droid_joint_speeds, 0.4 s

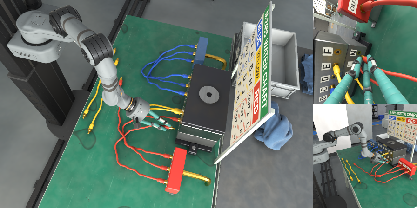R joints -3 41 66 109 -25 -60 -130, 715 -203 73, 81 -1 -58, -30 -86 -41, 21. Torso joints 831. Base. Camera 717 -647 1081, -6 48 -88, 97 23 6

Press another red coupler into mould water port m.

[-0.03, -0.04, 0.01, -0.09, 0.08, 0.09, 0.03, 0.91, 0.000, 0.000, 0.000, 0.000]
